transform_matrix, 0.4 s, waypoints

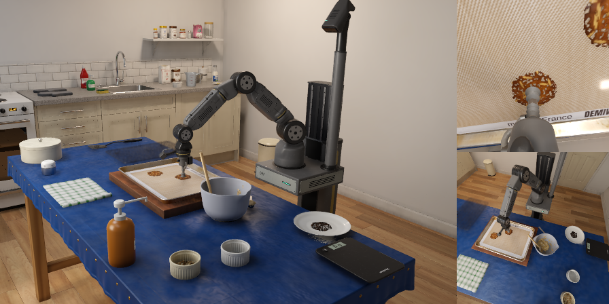R 560 -154 891, 0 0 -100, 0 -100 0, 40. Base. Camera 1516 1404 1538, -59 -76 -28, -79 61 2
matrix: 1.000 0.002 -0.001 0.560 0.002 -1.000 0.002 -0.154 -0.001 -0.002 -1.000 0.891; gripper: 0.040
base: 0.000 0.000 0.000

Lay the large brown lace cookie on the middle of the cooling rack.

matrix: 1.000 0.000 0.000 0.560 0.000 -1.000 0.000 -0.154 0.000 0.000 -1.000 0.887; gripper: 0.000
